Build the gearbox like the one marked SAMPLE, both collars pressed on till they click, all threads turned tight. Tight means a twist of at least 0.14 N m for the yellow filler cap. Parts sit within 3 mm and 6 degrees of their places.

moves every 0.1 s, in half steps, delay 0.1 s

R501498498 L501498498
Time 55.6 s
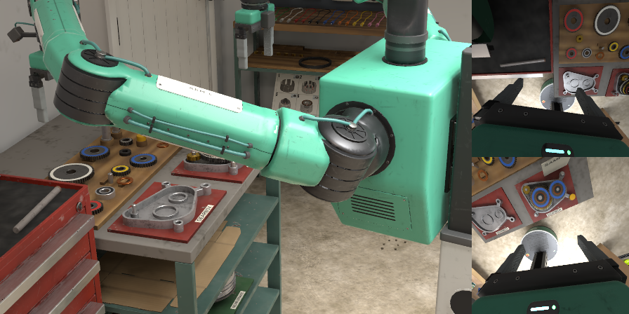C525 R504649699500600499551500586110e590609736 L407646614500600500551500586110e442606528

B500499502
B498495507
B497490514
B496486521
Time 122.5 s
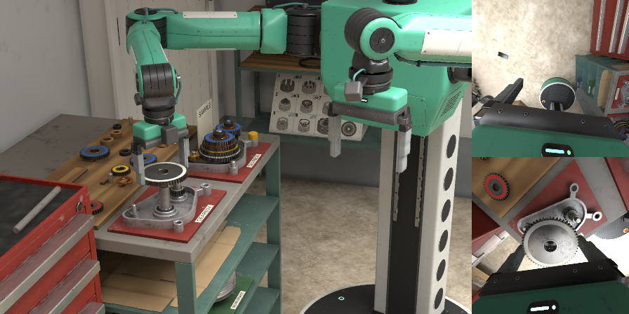C525 R453694636500600500573500568108e437635729 L550647543500600500418500557110e638606572

hold
hold
hold
hold
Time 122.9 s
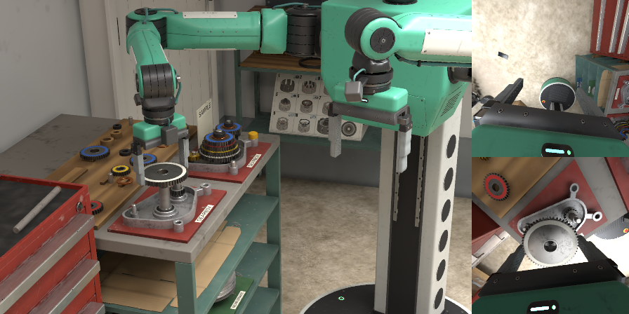C525 R453694636500600500573500568108e437635729 L550646543500600500418500557110e638606572

hold
hold
hold
R502494504
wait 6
R503506500
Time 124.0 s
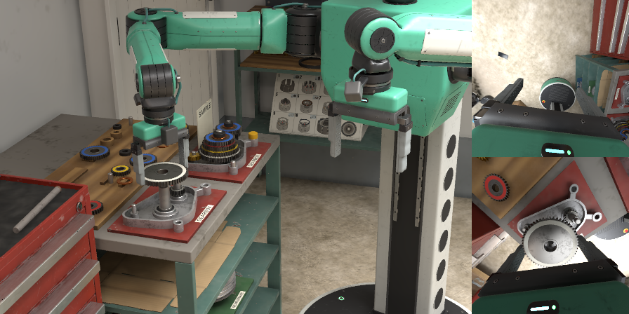C525 R453694636500600500573500568108e437635729 L550647543500600500418500557110e638606572

R503520500
R503520500
R503512500
R503510502
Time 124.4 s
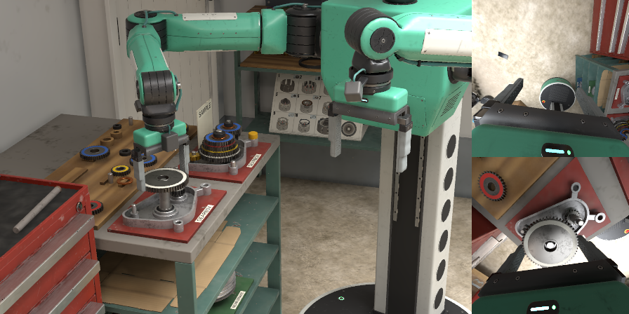C525 R453698636500600500573500568108e437637729 L550647543500600500418500557110e638606572

R503512502
R502526501
R502540501
R503542502
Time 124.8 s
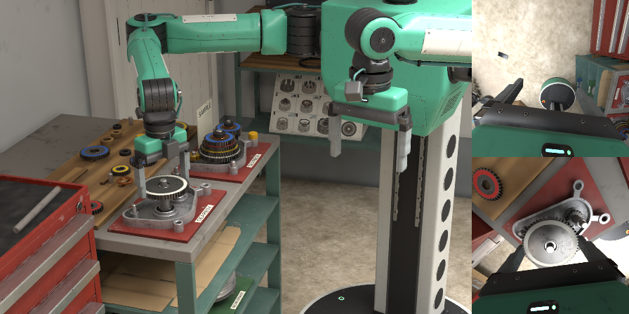C525 R453703636500600500573500568108e437639729 L550646543500600500418500557110e638606572

R502534501
R503522502
R503508502
R502498501
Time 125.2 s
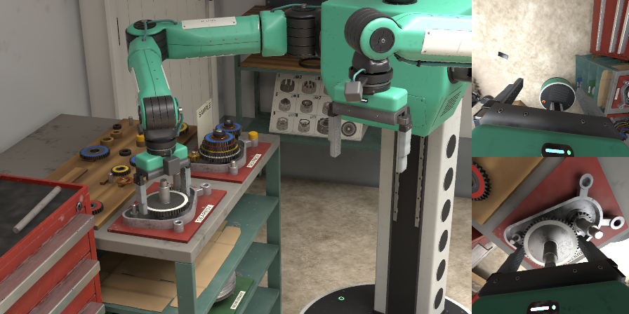C525 R453712636500600500573500568108e437643728 L550647543500600500418500557110e638606572

hold
hold
R502500501500498500510
hold
R502498501
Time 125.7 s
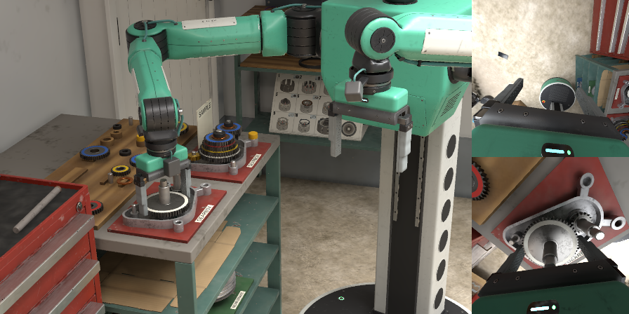C525 R453712636500600500573500568110e437643728 L550646543500600500418500557110e638606572

R502484501
R502464501e500482497
R502434501e500470500
R501414506500502500500e500468503
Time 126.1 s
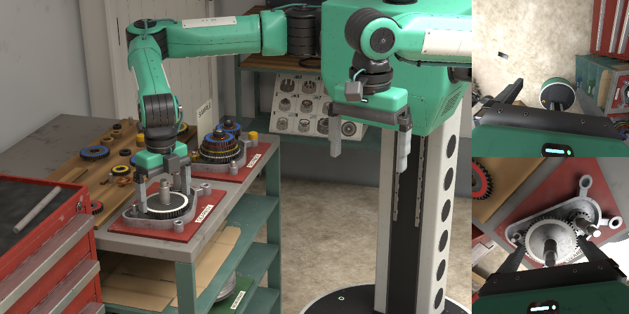C525 R453710636500600500573500569110e437641728 L550647543500600500418500557110e638606571

R487418528500506500500e499472524
R470436553500510500500
R458464573500514500500
R451490588500514500460
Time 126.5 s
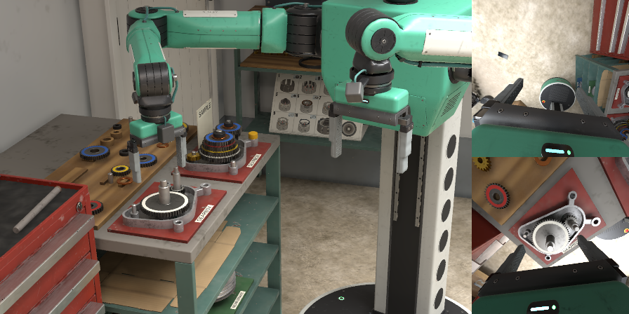C525 R449693642500600500576500566110e437635735 L550647543500600500418500557110e638606571

R449504589500514500460
R449508589502514501460
R450516587502514501471
R451522588500516500500
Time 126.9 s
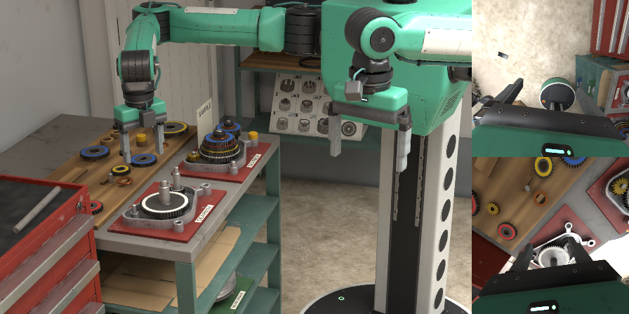C525 R438693661500600500582500557066e438637755 L550646544500600500418500557110e638606571

R451526588500516500500
R452528584500514500500
R453530580502512501500
R459532572502512501500
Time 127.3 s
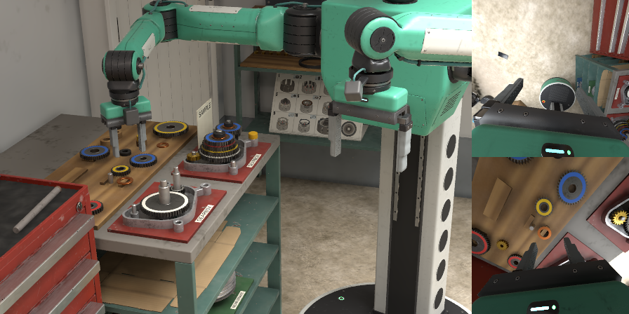C525 R426699680500600499588500547056e443640772 L550646544500600500418500557110e638606571

R470532553500510500500
R482530537500508500500
R492522517
R499514504502502501500
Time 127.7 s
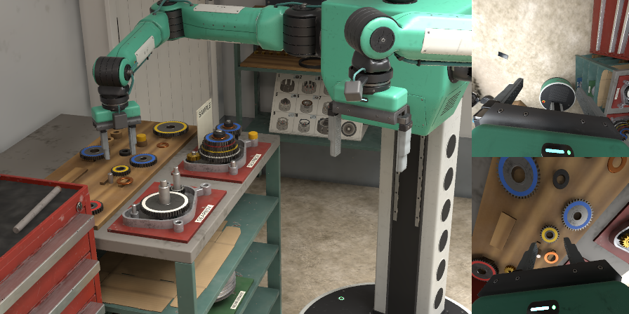C525 R419706692500600499592500540056e447641781 L550646544500600500418500557110e638606571

R503506500
hold
hold
hold
hold
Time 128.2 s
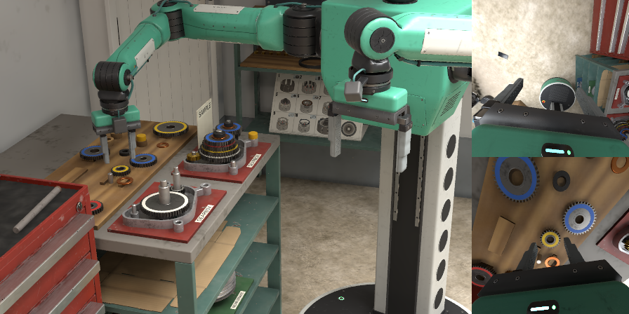C525 R419709692500600500592500539056e447641781 L550646544500600500418500557110e638606571

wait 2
R503510500
R503524500
R502532501
R503532500
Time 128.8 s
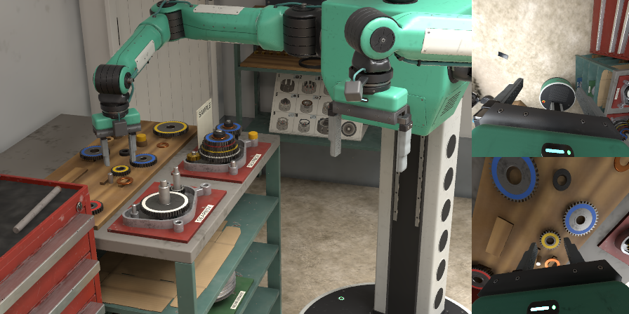C525 R419711692500600500592500539056e447642781 L550646544500600500418500557110e638606571

R504522501
R503510500
R502502501
hold
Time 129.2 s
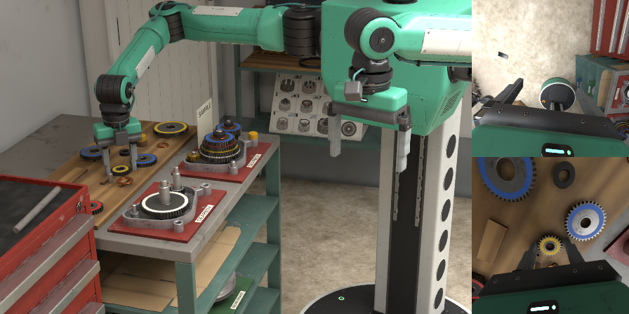C525 R419717692500600500592500539056e446643780 L550646544500600500418500557110e638606571

hold
hold
R503498500500500500460
R503498500500500500460
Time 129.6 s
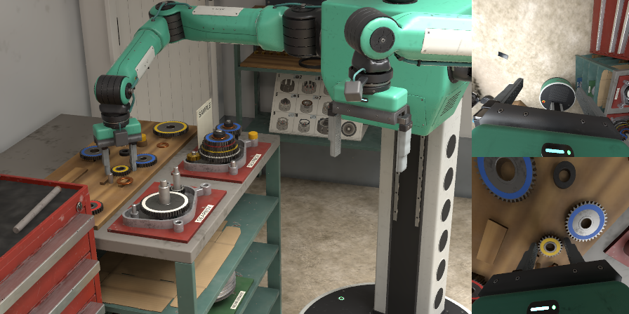C525 R419717692500600500592500539056e446643780 L550646544500600500418500557110e638606571

R503496500500500500460
R503496500500500500490
R503488500500500500490e497492498
R506474499500500500490
R518456486
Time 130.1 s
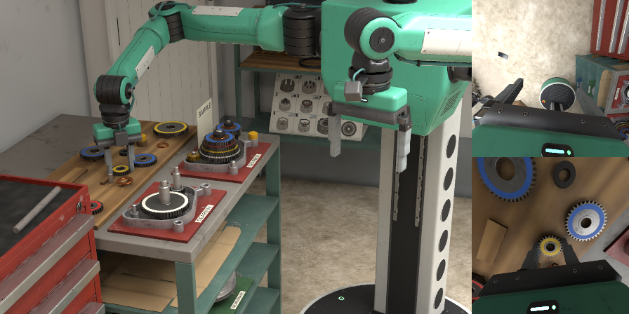C525 R419717692500600500592500539044e446642780 L550646544500600500418500557110e638606571

R538442466
R554438448499500502500
R564448438
R569454434e479486444 Le494502501
